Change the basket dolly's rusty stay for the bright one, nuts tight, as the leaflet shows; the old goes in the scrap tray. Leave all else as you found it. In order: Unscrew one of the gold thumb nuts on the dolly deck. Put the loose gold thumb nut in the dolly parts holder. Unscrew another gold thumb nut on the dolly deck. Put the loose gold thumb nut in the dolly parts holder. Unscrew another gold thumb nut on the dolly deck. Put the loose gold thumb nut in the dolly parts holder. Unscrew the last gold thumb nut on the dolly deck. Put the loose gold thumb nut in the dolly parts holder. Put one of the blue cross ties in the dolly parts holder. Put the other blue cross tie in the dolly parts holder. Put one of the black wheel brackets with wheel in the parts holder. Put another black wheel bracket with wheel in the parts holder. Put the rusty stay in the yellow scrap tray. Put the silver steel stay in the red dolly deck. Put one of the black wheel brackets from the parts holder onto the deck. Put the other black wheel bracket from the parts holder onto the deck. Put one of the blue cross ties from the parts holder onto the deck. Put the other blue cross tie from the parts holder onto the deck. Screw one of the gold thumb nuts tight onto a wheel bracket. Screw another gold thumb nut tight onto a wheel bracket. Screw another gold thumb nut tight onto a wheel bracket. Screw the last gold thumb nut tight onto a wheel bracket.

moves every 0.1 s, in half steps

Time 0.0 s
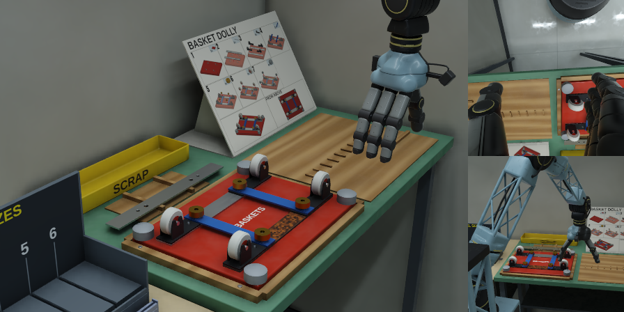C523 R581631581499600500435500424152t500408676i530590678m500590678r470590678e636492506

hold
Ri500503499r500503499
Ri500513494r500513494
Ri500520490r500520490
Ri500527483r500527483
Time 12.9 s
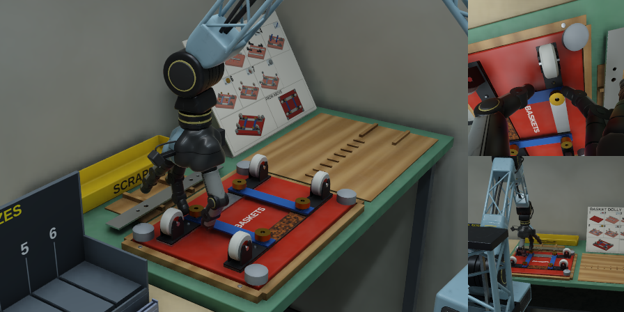C523 R481656543500600500435500576046t500467675i530625657m500536679r470625657e555505506

R430500565m500489498e466550542
R467504573m500496499
R529502541m500501500
R553496541
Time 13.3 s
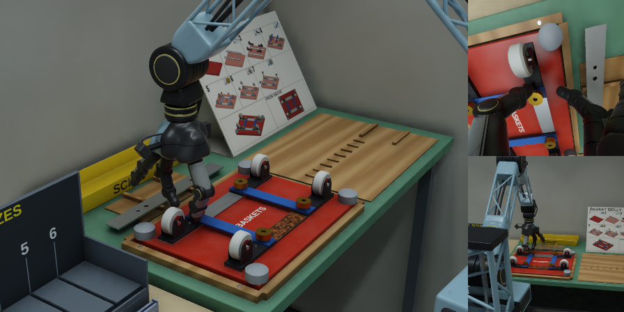C523 R477656553500600499435501576043t500463676i530625657m500530678r470625657e552510512

R547500555t500503500
R559502511t500508499
R572498440t500512499
R531496425t500506499
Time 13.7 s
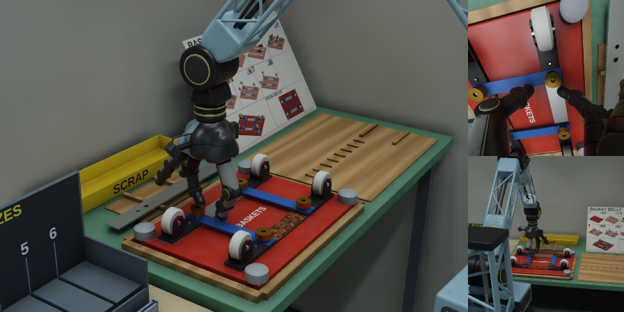C523 R490656551499600500435500576041t500467676i530625657m500532678r470625657e559505511

R470498458t500501500
R446504462m500496499
R456500448t500499500m500495499
R446498496m500491499
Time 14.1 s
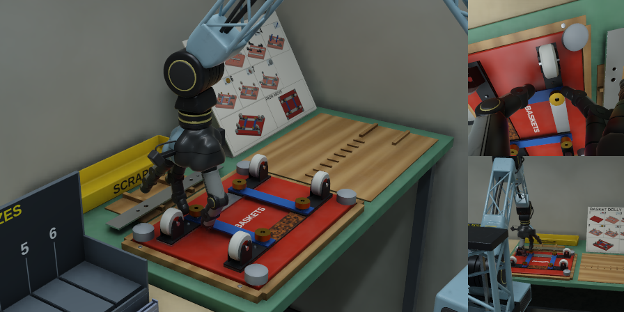C523 R482656544500600500435500576047t500468676i530625657m500538679r470625657e555505506

R428502566m500489498
R468504577m500496500
R530500542m500501500
R555496542
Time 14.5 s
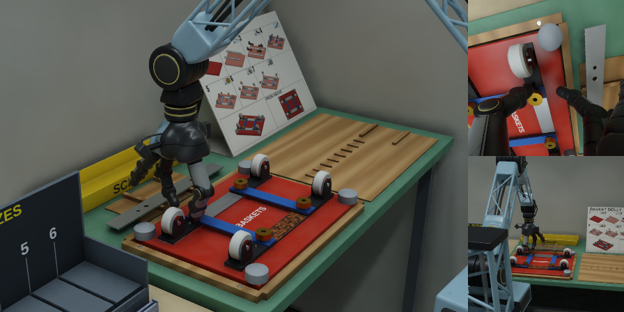C523 R477656553500600499435501576043t500463676i530625657m500530678r470625657e552510511

R548500557
R559502511t500508499
R572498439t500512498
R530496424t500506499
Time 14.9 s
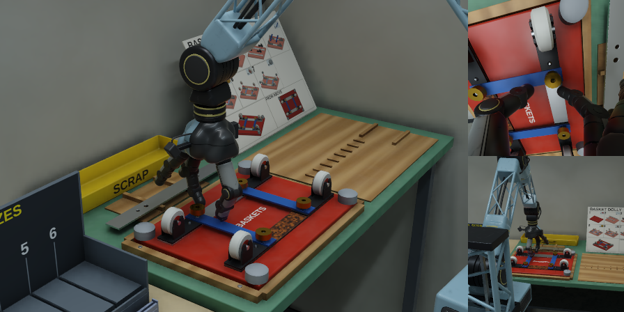C523 R490656551499600500435500576041t500467676i530625657m500532678r470625657e558505511

R470498458t500501500
R448504461
R458500447m500495499
R446498496m500492499
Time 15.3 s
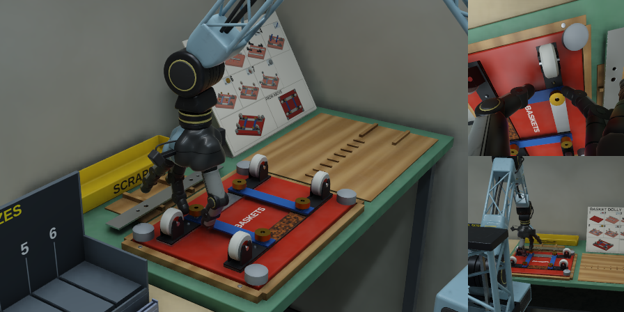C523 R481656543500600500435500576045t500467676i530625657m500536679r470625657e555505506

R428502566m500489498
R467504575m500496500
R529500541m500500501
R555496542m500501501
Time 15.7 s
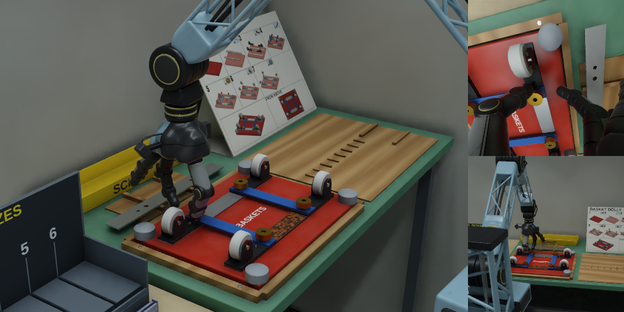C523 R477656553500600499435501576043t500463677i530625657m500530678r470625657e551510511

R548500557m500501500
R558502509t500508499
R570500439t500512498e543454472
R531496425t500506499
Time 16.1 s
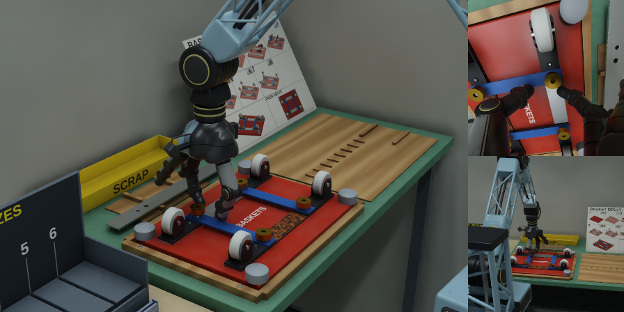C523 R490656551499600500435500576041t500467676i530625657m500532679r470625657e558505511

R473498459t500501500
R448504461t500499500
R459500444
R465496472m500491498
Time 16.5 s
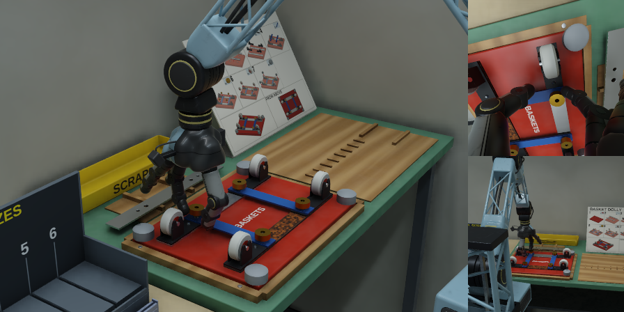C523 R482656544500600500435500576048t500467676i530625657m500539679r470625657e555505507

R461500522m500489498
R470502536m500497499
R489502517
Rm500502501
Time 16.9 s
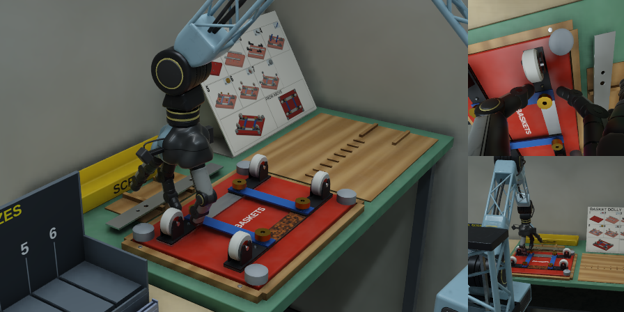C523 R477656547500600500434500576039t500467676i530625657m500530677r470625657e552508509

hold
hold
hold
R509498507503538501500
